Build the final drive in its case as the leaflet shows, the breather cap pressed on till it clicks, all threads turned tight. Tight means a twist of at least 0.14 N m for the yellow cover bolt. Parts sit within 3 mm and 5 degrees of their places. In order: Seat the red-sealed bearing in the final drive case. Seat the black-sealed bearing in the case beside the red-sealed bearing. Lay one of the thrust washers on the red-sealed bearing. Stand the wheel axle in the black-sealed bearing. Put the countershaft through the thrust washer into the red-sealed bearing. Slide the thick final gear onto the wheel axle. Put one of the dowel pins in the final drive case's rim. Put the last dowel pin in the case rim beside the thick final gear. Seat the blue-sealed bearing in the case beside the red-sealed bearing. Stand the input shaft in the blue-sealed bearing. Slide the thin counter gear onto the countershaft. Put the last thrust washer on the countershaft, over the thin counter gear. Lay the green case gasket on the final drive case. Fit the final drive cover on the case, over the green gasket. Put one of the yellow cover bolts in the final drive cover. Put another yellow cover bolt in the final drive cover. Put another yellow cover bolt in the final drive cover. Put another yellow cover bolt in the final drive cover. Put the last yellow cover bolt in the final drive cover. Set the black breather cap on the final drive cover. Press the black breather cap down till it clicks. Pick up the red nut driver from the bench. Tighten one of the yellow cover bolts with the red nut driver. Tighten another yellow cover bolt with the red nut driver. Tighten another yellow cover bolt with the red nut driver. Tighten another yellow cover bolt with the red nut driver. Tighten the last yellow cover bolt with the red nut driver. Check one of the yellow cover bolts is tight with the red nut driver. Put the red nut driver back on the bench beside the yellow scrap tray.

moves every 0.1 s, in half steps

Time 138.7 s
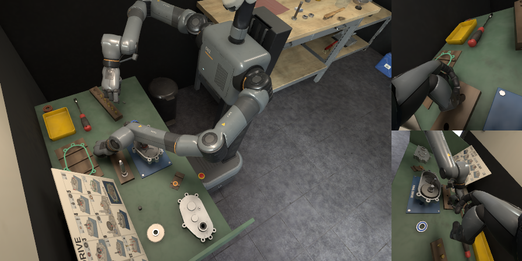C555 R436700423500600500493500400009t517529608i526564609m506544575r487540567e456654535 L428745380506599513600495495000t517463608i525445609m506456575r487460566e534671351

Lt501498499i500503499r500500497
L500500500500498498500m500500497
L500498498499492492500m500500497r500500497
L500496498495486486500
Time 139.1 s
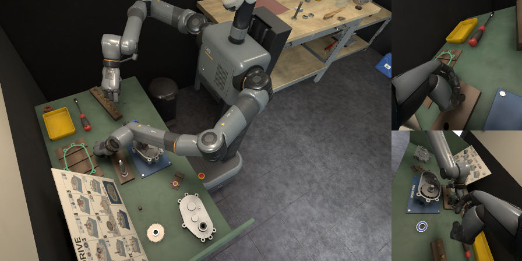C555 R436700423500600500493500400009t517529608i526564609m506544575r487540567e456654535 L428745380508599512600492498000t517464608i525446609m506456571r487460563e533671352

L502494496493480483500r500499498e481484513
L502494494493476483500m500500499
L500496494495472484500
L502500496495470484500
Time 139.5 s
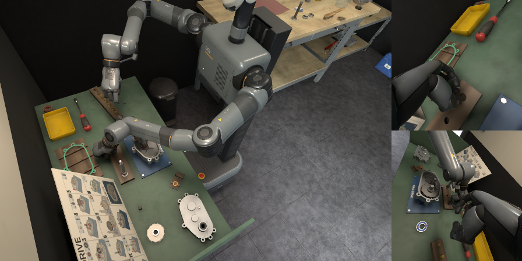C555 R436700423500600500493500400009t517529608i526564609m506544575r487540567e456654535 L429745379519598511597480516000t517464608i525446609m506456569r487459561e529668355

L502500494497470490500
L502498494498468496500e496494504
L505500492500466500500
L505498492500466500500
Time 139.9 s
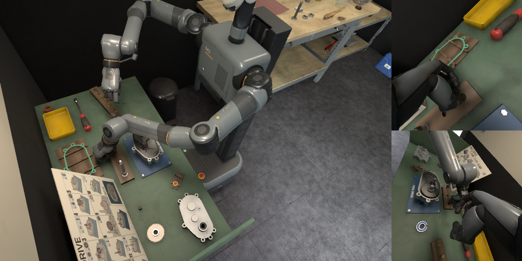C555 R436700423500600500493500400009t517529608i526564609m506544575r487540567e456654535 L430744378520597515589475539000t517464608i525446609m506456569r487459561e527668356

L504500494500468500500
L504500494500468500500
L504500494500468500500
L502498494500470500500e496496504
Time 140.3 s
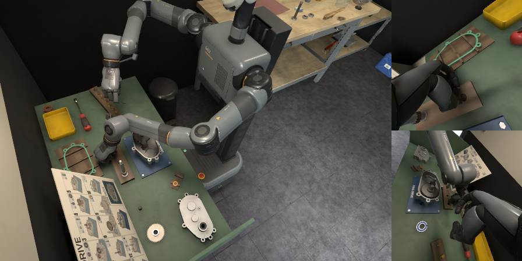C555 R436700423500600500493500400009t517529608i526564609m506544575r487540567e456654535 L431744376516597519576475560000t517464608i525446609m506456569r487459561e527669356

L502500496500472500500
L502500496500474500500
L504504496500478500500
L502506496498484500500
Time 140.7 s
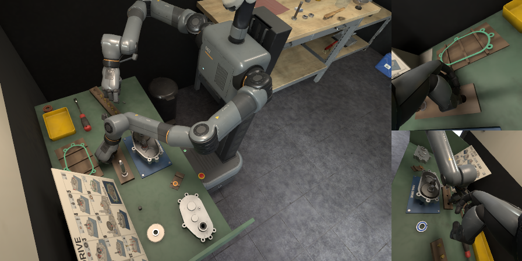C555 R436700423500600500493500400009t517529608i526564609m506544575r487540567e456654535 L431745375512597522563475574000t517464608i525446609m506456569r487459561e526669357

L502506498498490500500
L500502500500496500500t500498499i500502499
Lt500499500i500501500
Lt500501500i500499500
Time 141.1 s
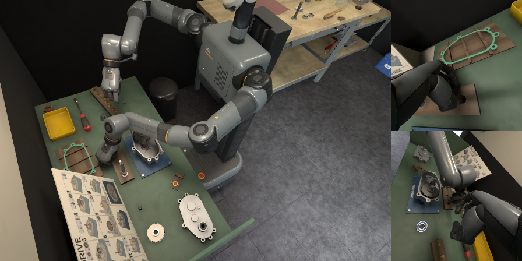C555 R436700423500600500493500400009t517529608i526564609m506544575r487540567e456654535 L431745375511597522559476577000t517464608i525446609m506456569r487459561e526669358

Lt500502500i500498500
Lt500502500i500497500
Lt500503500i500497500
Lt501506500i501492500m500500501r500500501
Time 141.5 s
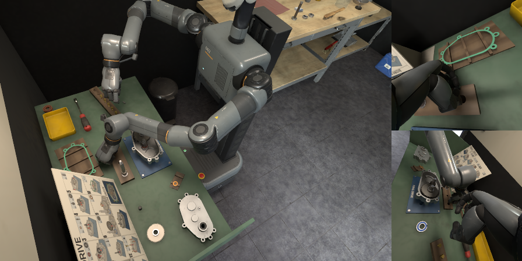C555 R436700423500600500493500400009t517529608i526564609m506544575r487540567e456654535 L431745375511597522560476577000t517466608i525444609m506456569r487459561e526669358

Lt501504500i501491500m500500503r500501503
Lt500502500i500494500m500500504r500501504
Li500499500m500500504
L502500500502500500500m500500503r500500502
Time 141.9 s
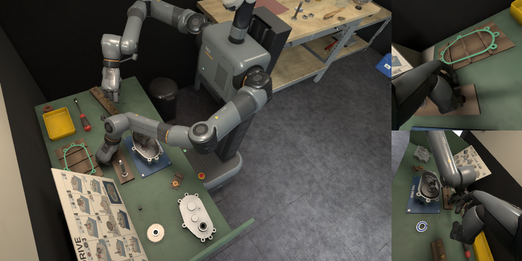C555 R436700423500600500493500400009t517529608i526564609m506544575r487540567e456654535 L431745375511597522560476576007t517470608i526436609m506456573r487460565e526669358

L502500498508498501500
L500502496516496501500m500500501r500500501
L500502494520496501500
R500500500 L502502494522496500500
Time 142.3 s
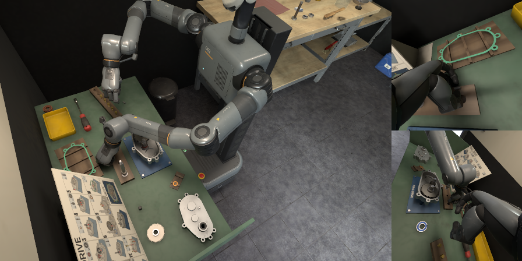C555 R436700423500600500493500400009t517529608i526564609m506544575r487540567e456654535 L431746375510594532558468575006t517470608i525437609m506456575r487460566e528670356

L502502496522494500500
L500502496518494501500
hold
L500500498504500500500
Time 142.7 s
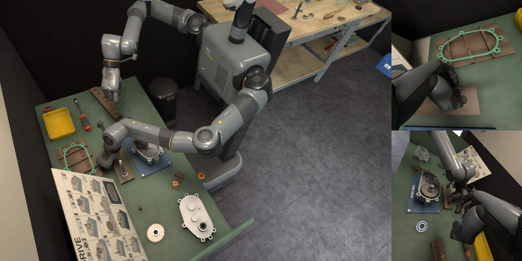C555 R436700423500600500493500400009t517529608i526564609m506544575r487540567e456654535 L431746375508590544556460572006t517470608i525437609m506456575r487460566e529672355

hold
L502500500
hold
L500500500
hold
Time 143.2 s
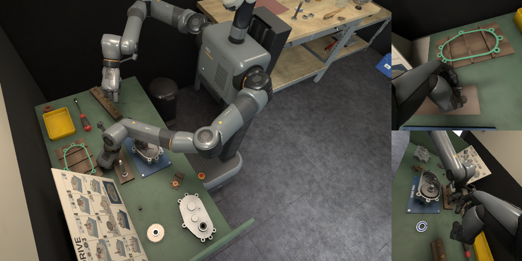C555 R436700423500600500493500400009t517529608i526564609m506544575r487540567e456654535 L431746375508589545556459572006t517470608i525437609m506456575r487460566e530672355

L498502502498502500500
Lt500498500i500502500
Lt500496500i499505500
hold
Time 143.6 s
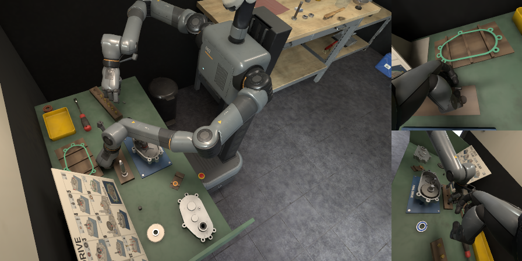C555 R436700423500600500493500400009t517529608i526564609m506544575r487540567e456654535 L431746375509589544557459572005t517469608i525439609m506456575r487460566e529672355

Lt500496500i499505500
Li499505500
Lt500497499i499505500
Lt500496499i500499500
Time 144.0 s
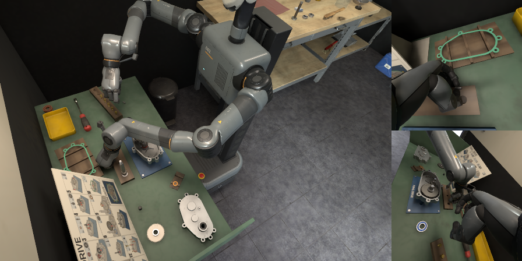C555 R436700423500600500493500400009t517529608i526564609m506544575r487540567e456654535 L431746375509590544557460572000t517466608i525444609m506456575r487460566e529672355

Lt500496500i500499500
Lt500500499i500502499
Lt501498499i500505498m500500498r500500498
Lm500500497r500500497
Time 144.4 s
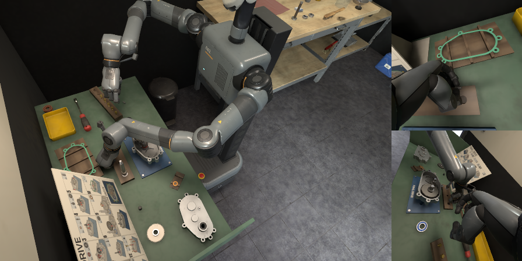C555 R436700423500600500493500400009t517529608i526564609m506544575r487540567e456654535 L431746375509590544557460572000t517465607i525445609m506456574r487460566e529672355

hold
Li500503499m500500497r500500497
L500498500m500500497r500500497
L500492500m500500497
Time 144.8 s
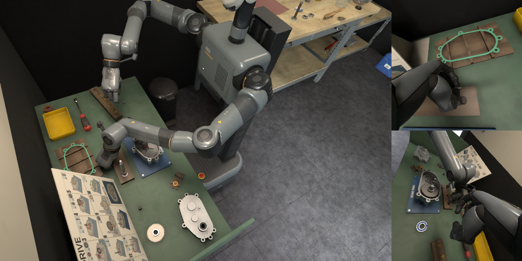C555 R436700423500600500493500400009t517529608i526564609m506544575r487540567e456654535 L431746375509589544556459572000t517465607i525445609m506456570r487460562e529672355

L500484500
L500480500t500497499i500503499m500500498r500499498
L500476500t500498499r500499499e502482494
L500474500i500502499r500499500
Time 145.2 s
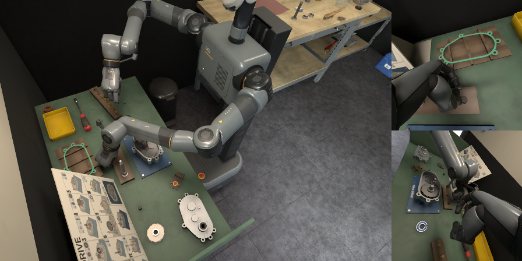C555 R436700423500600500493500400009t517529608i526564609m506544575r487540567e456654535 L431742375508589544557459572000t517465607i525446609m506456568r487459560e529670354

L500482500m500500501
hold
hold
L504496500498504502500
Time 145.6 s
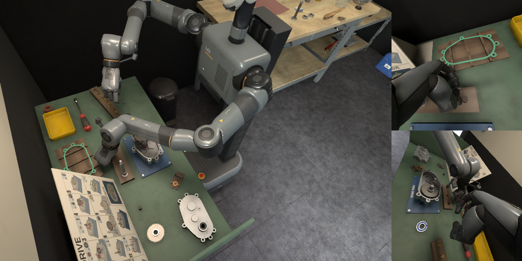C555 R436700423500600500493500400009t517529608i526564609m506544575r487540567e456654535 L431740375509589544557459572000t517465607i525446609m506456569r487458560e530668354

L508492501494506504500
L512486499490508505500
L514482501485510509500
L516478499479514510500
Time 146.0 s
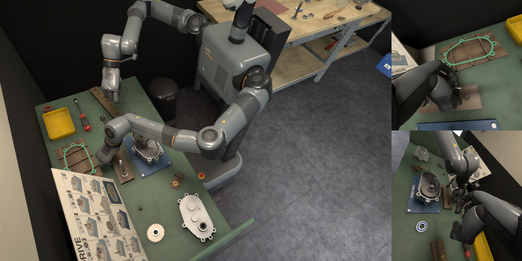C555 R436700423500600500493500400009t517529608i526564609m506544575r487540567e456654535 L433737374507593536562468571000t517465607i525446609m506456569r487458560e533667351

L520474500477516510500
L524472500475518512500
L524470498473520514500
L526470498473520512500
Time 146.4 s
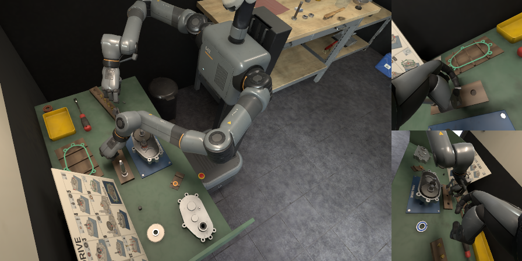C555 R436700423500600500493500400009t517529608i526564609m506544575r487540567e456654535 L438731373501599517574488566000t517465607i525446609m506456569r487458560e538663346

L526472500473520512500
L524474500473520512500e525480484
L522476500473520512500e523484486
L522478500473520514500e527486486
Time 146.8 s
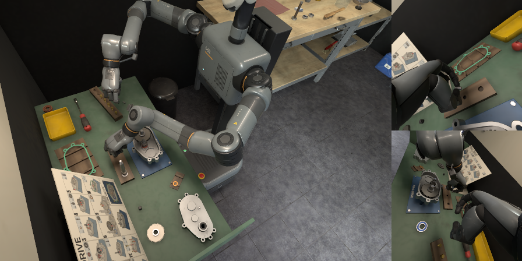C555 R436701423500600500493500400009t517529608i526564609m506544575r487540567e456654535 L443725372493600496583508555000t517465607i525446609m506456569r487458560e544659342

L524480500475520514500
L522482500475520512500
L524488498473518512500
L532482496471518510500
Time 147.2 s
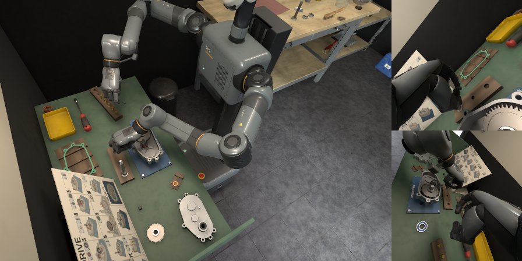C555 R436700423500600500493500400009t517529608i526564609m506544575r487540567e456654535 L447721372481596478589526538000t517465607i525446609m506456569r487458560e550658340

L544480495469518506500
L553486492470518504500
R502500498 L555498492470516504500
R503506490498498502500 L545502493468514502500
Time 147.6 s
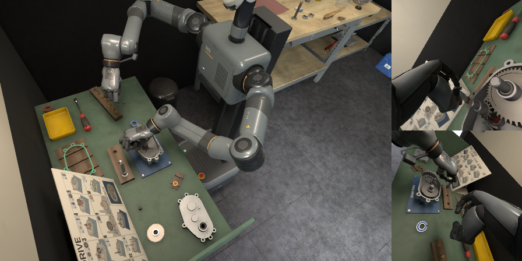C555 R436700423500600500493500400009t517529608i526564609m506544575r487540567e456654535 L458718370473587460591537519000t517465607i525446609m506456569r487458560e559656337

R504512478496496502500 L532504496466514497500t501497499i500503498e508492497
R505522466494496504500 L528504496466512497500
R507528454491494507500 L528504496466512497500
R513536439489492509500 L532504496466512497500t500498500i500502499
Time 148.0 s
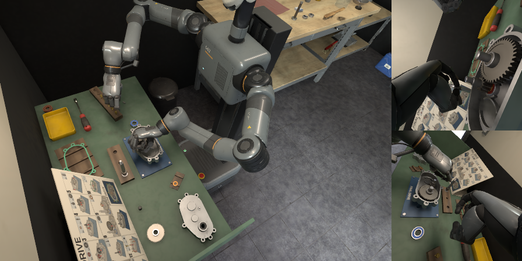C555 R437705416497600496496496400009t517529608i526564609m506544575r487540567e454658531 L465718368469575442593538499000t517465607i525447608m506456569r487458560e561655336

R516542427487490511500 L536504495466512497500
R518546421485490511500 L537504493466512497500
R516550417487490511500 L536504495466512497500e510496499
R516552415487490511500e491550435 L536504495466510497500e508494499
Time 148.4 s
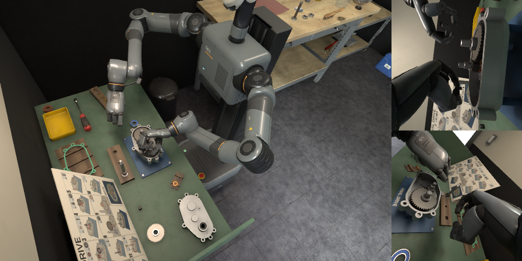C555 R441715399490599487505487401009t517529608i526564609m506544575r487540567e451669519 L473718367464558427592534481000t517465608i525447609m506456569r487458560e564655336

R516550415487492511500 L535504493466510497500
R516546419487492511500 L531504494468510496500
R516544425487490513500 L526504496472510496500
R513538437487490513500 L524502496480508499500
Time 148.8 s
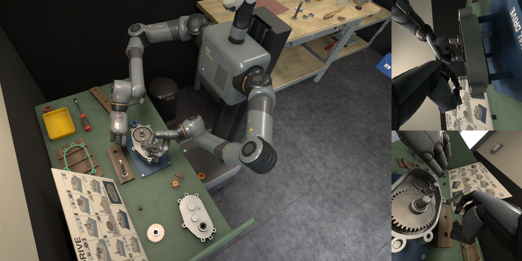C555 R444725381484596477513479403009t517529608i526564609m506544575r487540567e451679505 L479718365459541419591525467000t517465608i525447609m506456569r487458560e566655335

R510532451489494509500 L522504496486504499500
R507522464491496507500 L512512497
R506514476 L504520498498500500500
R503508488498498502500 L500514500
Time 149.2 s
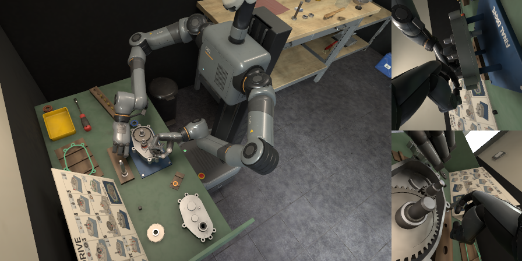C555 R446730372480594471518475405009t517529608i526564609m506544575r487540567e453685498 L482720365457536417590523463000t517465608i525447609m506456569r487458560e567657335

R500504496
hold
hold
L502504502
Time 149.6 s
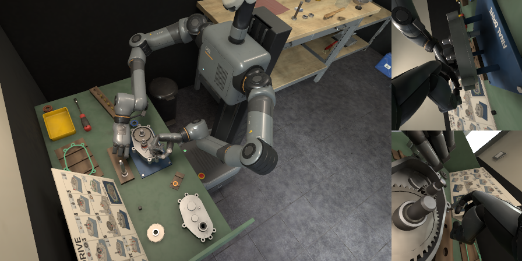C555 R446731371480593471519474405009t517529608i526564609m506544575r487540567e453685497 L482721365457536417590523463000t517465608i525447609m506456569r487458560e567657335

L504508502
L504508502498502500500
L500506500
L498504500500500500500
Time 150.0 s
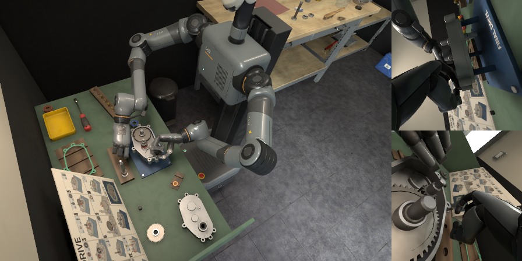C555 R446731371480593471519474405009t517529608i526564609m506544575r487540567e453685497 L483723365457535417590522462000t517465608i525447609m506456569r487458560e566658335

hold
L498500502502500502500
L498500502504500504500
L502502500505500510500e498502500
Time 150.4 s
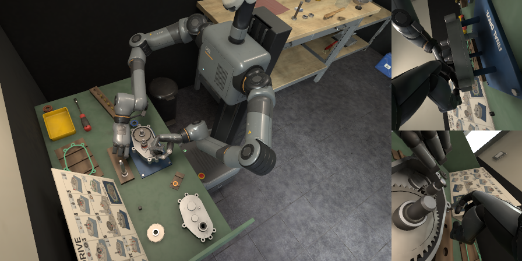C555 R446731372480593471519474405009t517529608i526564609m506544575r487540567e453685497 L482723365456536417590524463000t516465608i525447609m506456569r487458560e566659335

L504502498509500517500
L504502498511500517500t501497499r500500501
L504502498509500515500
L502502498505500510500
